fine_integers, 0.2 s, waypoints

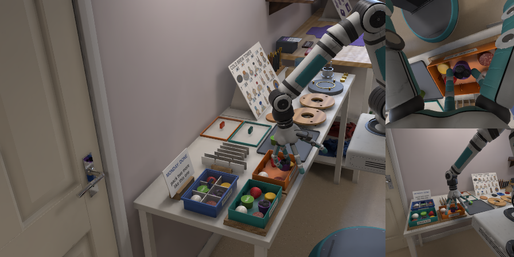R 351 222 88, -21 -9 -97, 95 23 -23, 120, tips 0 -119 127, 112 -36 129, 35 48 146, -15 20 156, -112 -36 129. Base. Camera -2 1631 988, 43 -77 -47, -89 -46 -6
35113,22173,8800,-18541,-23762,3094,11952,0,-11852,12703,11154,-3649,12920,3523,4819,14624,-1455,2041,15560,-11187,-3621,12915,0,0,0

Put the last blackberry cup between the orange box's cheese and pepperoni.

35130,22155,7272,-18593,-23813,3064,11755,0,-11878,12699,11168,-3649,12905,3277,4658,14606,-1215,2156,15531,-11212,-3613,12956,-1,4,0
